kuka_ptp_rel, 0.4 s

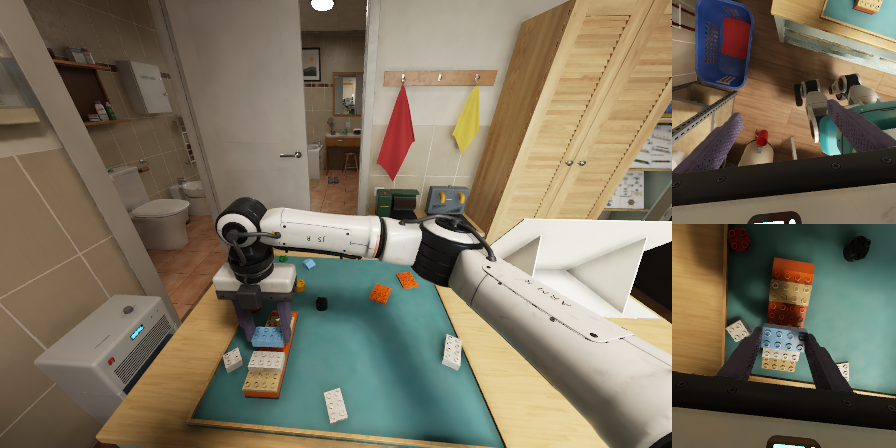R joints 85 9 -81 80 -96 98 92, 480 -1 84, 0 0 -100, -38 -93 0, 62. L joints 12 121 34 125 -37 103 -132, 232 293 324, 0 0 -100, 0 -100 0, 128. Torso joints 364. Base. Head -20 29. Camera 156 -30 500, 83 -29 -48, -34 -94 0

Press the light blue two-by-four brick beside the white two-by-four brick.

R: PTP_REL {A1 -2.11, A2 0.25, A3 -1.42, A4 0.59, A5 -1.65, A6 -2.07, A7 0.28}
R: GRIP(49.4)
